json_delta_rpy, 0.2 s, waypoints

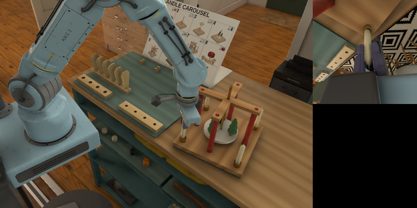R 409 -271 109, 0 0 -100, -40 -91 0, 12. Base. Camera -30 -710 710, 45 61 -65, 81 -59 1

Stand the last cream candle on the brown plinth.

{"arm": {"position": {"x": -0.5, "y": -0.8, "z": -13.5}, "rotation": {"roll": 0.1, "pitch": 0.2, "yaw": -0.1}, "grip": 0.00}}
